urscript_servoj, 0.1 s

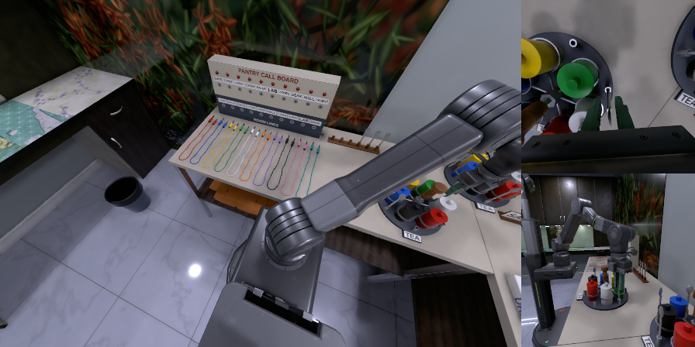R joints 47 63 46 0 71 -78, 474 -550 103, 0 -1 -100, 50 -86 0, 21. Torso joints 469. Base. Camera -101 23 699, 53 21 -82, 37 -93 0
servoj([0.8280, 1.0913, 0.8107, -0.0077, 1.2359, -1.3547])
rq_move(206)
set_torso([0.469])
set_base([0.000, 0.000, 0.0000])

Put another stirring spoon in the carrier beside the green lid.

servoj([0.8287, 1.0669, 0.7976, -0.0076, 1.2731, -1.3558])
set_base([0.000, 0.000, -0.0001])
